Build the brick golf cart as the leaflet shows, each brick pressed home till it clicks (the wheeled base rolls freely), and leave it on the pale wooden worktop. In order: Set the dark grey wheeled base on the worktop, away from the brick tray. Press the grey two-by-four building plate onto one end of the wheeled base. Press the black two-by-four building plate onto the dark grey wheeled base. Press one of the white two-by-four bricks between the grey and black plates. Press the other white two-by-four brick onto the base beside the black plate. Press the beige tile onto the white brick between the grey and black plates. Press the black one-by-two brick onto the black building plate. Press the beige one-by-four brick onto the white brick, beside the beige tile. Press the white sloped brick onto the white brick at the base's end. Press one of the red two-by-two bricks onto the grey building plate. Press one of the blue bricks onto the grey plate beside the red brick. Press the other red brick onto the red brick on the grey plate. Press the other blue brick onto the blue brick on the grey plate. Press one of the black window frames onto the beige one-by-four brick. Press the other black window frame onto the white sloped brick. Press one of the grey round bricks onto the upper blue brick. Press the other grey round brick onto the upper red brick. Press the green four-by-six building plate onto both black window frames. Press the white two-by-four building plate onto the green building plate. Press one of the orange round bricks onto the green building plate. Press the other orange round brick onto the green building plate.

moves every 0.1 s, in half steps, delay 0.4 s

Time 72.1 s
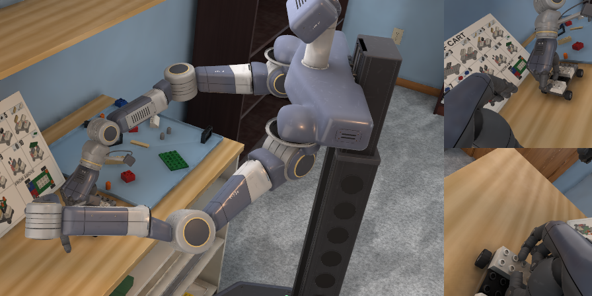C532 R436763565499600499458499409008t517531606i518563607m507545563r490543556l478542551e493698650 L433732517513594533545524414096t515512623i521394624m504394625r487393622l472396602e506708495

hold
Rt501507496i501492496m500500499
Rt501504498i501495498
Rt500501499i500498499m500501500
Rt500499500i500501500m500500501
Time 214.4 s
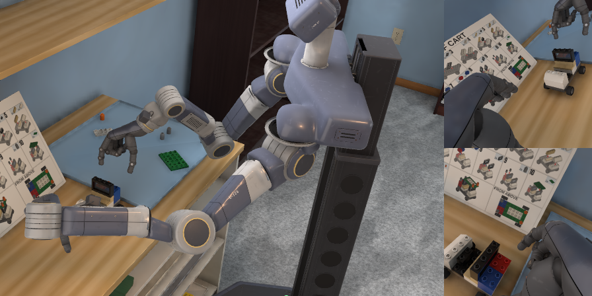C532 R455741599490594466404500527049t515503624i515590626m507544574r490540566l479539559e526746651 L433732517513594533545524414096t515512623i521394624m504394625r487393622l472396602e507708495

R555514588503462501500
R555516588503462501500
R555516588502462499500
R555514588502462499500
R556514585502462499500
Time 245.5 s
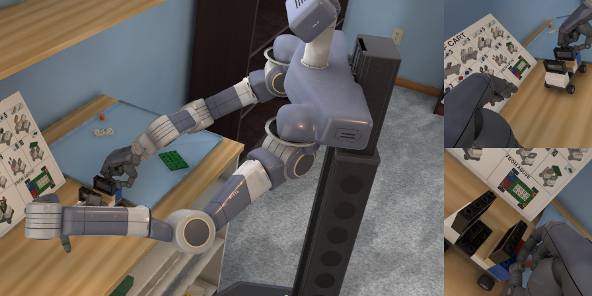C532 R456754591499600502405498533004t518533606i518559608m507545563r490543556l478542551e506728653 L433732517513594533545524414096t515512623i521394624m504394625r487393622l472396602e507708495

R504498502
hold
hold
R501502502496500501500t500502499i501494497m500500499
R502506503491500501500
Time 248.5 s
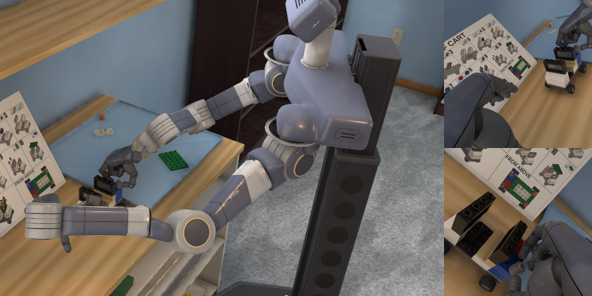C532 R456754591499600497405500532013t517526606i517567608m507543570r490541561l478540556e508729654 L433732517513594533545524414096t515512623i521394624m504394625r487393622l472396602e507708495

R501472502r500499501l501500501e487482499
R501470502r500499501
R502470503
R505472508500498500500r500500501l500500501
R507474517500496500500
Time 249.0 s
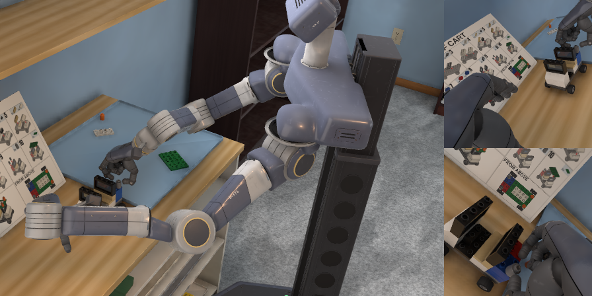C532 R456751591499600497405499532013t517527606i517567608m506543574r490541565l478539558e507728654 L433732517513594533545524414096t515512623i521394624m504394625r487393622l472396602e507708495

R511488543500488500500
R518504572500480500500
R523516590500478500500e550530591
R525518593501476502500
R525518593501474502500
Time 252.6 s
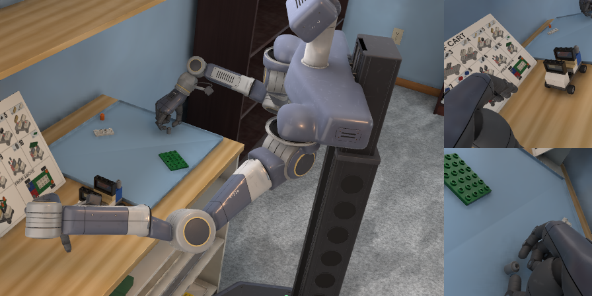C532 R484770700498600499425498433014t517527606i517567608m506543574r490541566l479539560e576732702 L433732517513594533545524414096t515512623i521394624m504394625r487393622l472396602e507708495

hold
hold
hold
R501498497
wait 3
Rt501505500i501495500
hold
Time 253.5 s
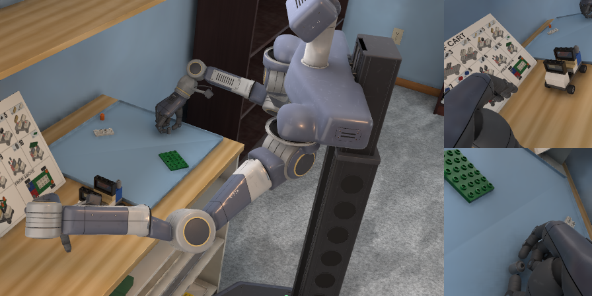C532 R484772699498600499425498433014t517527606i517567608m506543574r490541566l479539560e576733701 L433732517513594533545524414096t515512623i521394624m504394625r487393622l472396602e507708495

Ri501495500
Rt500502500i500495500
Ri500495500
Rt500502500i501495500
Rt500500499i500498499
Rt500502498i500497497m500500498r500500498l500500498
Rt501505497i501495496m500500497r500500497l501500497
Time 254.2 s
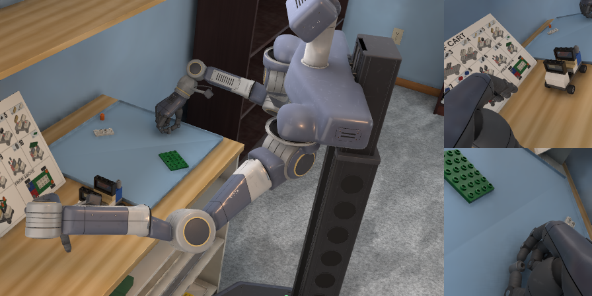C532 R484772699498600499425498433006t518532606i518561608m506543574r490541566l479539560e576733701 L433732517513594533545524414096t515512623i521394624m504394625r487393622l472396602e507708495

Rm500500497r500500497
Rt500506498i501493498m500500497r500500497l501501497
Rt500505498i501493497m500500497r500500497
Rm500500497r500500497l500500498
Rm500500497r500500497l500500498
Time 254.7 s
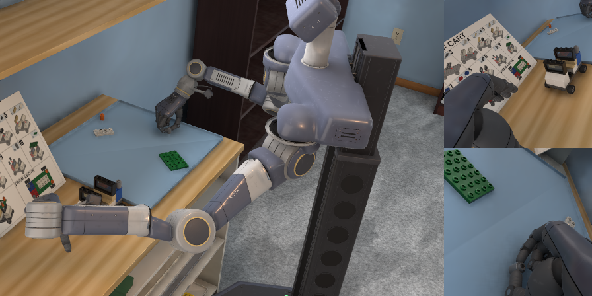C532 R484772699498600499425498433004t518532606i518559608m506543573r490541565l478539559e576733701 L433732517513594533545524414096t515512623i521394624m504394625r487393622l472396602e507708495

hold
R502498499m500500497r500501497l500501498
R502492499
R499484496
R497474492m500501498r499501498l500501498
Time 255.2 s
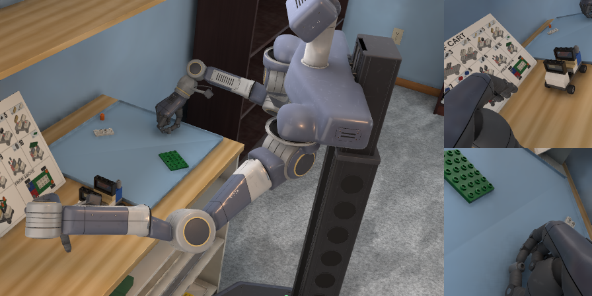C532 R484772699498600499425498433003t518533606i518559608m506543567r490540560l479540554e576733701 L433732517513594533545524414096t515512623i521394624m504394625r487393622l472396602e507708495

R494468480500502500500
R484472453500506500500
R473478427500508500500e483504499
R469480413500510500500e476504499
R468482411500510500500e469506496
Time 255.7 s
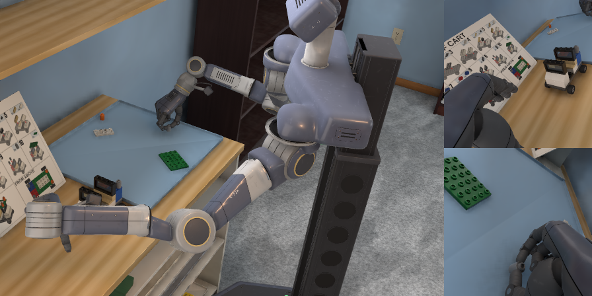C532 R484768698498600499425498434004t518533606i518559608m506544564r490542556l478541551e576732702 L433732517513594533545524414096t515512623i521394624m504394625r487393622l472396602e507708495

R467484409500510500500e461508495
R469484408501510502500e456508495
R469484408499510503500e451506494
R467482409498510501500e442502492
R467482409498512501500e434500491
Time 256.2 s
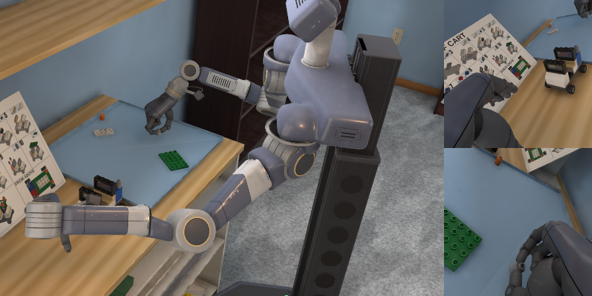C532 R475762677498600499420498440004t518533606i518559608m506544563r490542556l478542551e570733702 L433732517513594533545524414096t515512623i521394624m504394625r487393622l472396602e507708495

R468484411498512501500
R470484410500510500500
R469484408500510500500
R467484409498512501500
R468484411498510501500e419484464
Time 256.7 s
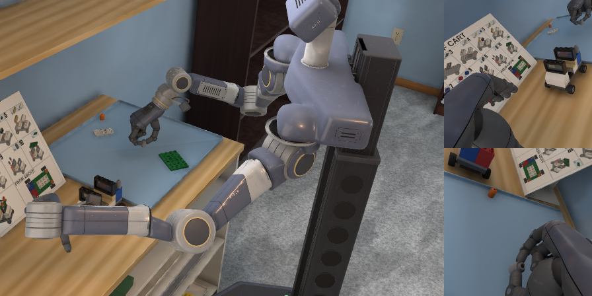C532 R466758651498600499414498449004t518533606i518559608m506544563r490542556l478542551e555734700 L433732517513594533545524414096t515512623i521394624m504394625r487393622l472396602e507708495

R468482411499510503500e419478460
R468482411499510503500e421478452
R470484410498510501500e422476443
R470484410498510501500
R471484416499510503500
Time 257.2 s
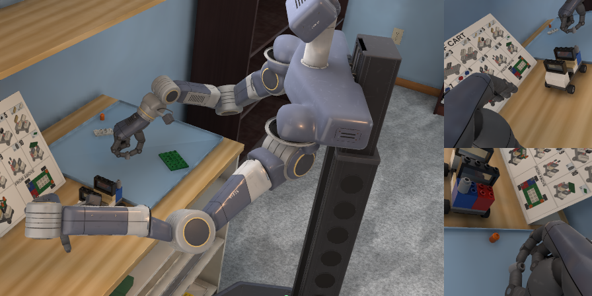C532 R456753625498600500410498457004t518533606i518559608m506544563r490542556l478542551e533731692 L433732517513594533545524414096t515512623i521394624m504394625r487393622l472396602e507708495

R476492430498508501500
R485506455500506500500
R494514480
R499508496
hold
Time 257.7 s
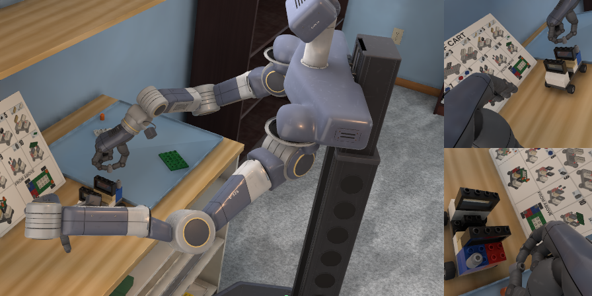C532 R447749601497600499406497466004t518533606i518559608m506544563r490542556l478542551e512725676 L433732517513594533545524414096t515512623i521394624m504394625r487393622l472396602e507708495

R501500502498500501500
hold
hold
R504498502
hold
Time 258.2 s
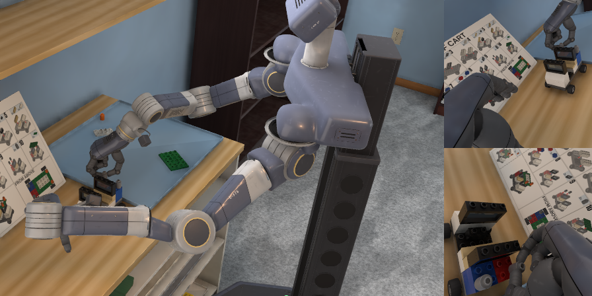C532 R445751596497600500405497468004t518533606i518559608m506544563r490542556l478542551e509724671 L433732517513594533545524414096t515512623i521394624m504394625r487393622l472396602e507708495

R502500503
R502502506498502504500
R502504506497502507500
R502506503
R503508501
hold
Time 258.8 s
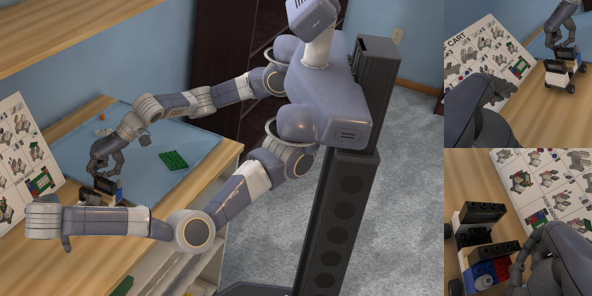C532 R445751596497600499405497468004t518533606i518559608m506544563r490542556l478542551e509725671 L433732517513594533545524414096t515512623i521394624m504394625r487393622l472396602e507708495

hold
hold
hold
hold
hold
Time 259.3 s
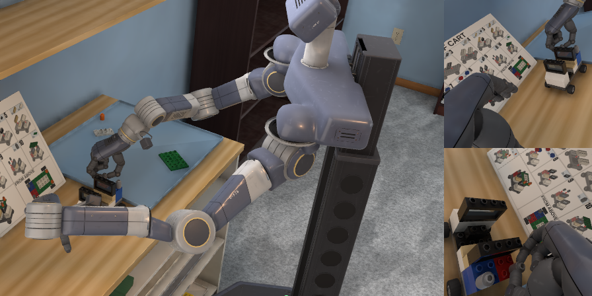C532 R445753597494600498405494469004t518533606i518559608m506544563r490542556l478542551e511727672 L433732517513594533545524414096t515512623i521394624m504394625r487393622l472396602e507708495

hold
R502500503
hold
R502500503
hold
hold
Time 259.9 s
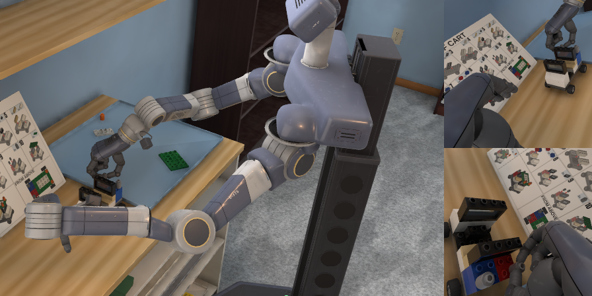C532 R445753597494600498405494469004t518533606i518559608m506544563r490542556l478542551e511727672 L433732517513594533545524414096t515512623i521394624m504394625r487393622l472396602e507708495

hold
R501508502t500507496i502491495m500501500r500501500
R501514502t500508496i502490495e502500503
R502512503
hold
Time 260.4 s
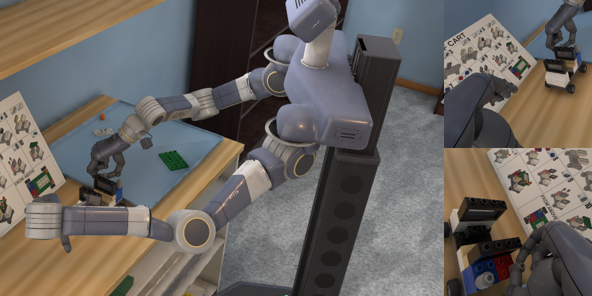C532 R445753597494600498405494469004t518533606i518559608m506544563r490542556l478542551e511727672 L433732517513594533545524414096t515512623i521394624m504394625r487393622l472396602e507708495

R501506502
R501502502
hold
R503500501
hold
